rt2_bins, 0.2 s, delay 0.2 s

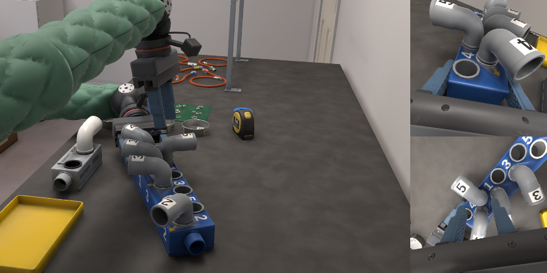R 778 -583 141, 7 -16 -99, -92 -40 0, 40. L 786 -529 32, -46 -84 -28, -88 48 0, 75. Camera 189 -1194 461, 70 60 -39, 66 -75 4

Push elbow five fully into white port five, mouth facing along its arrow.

0 129 127 122 128 127 170 162 128 128 128 128 128 128 105
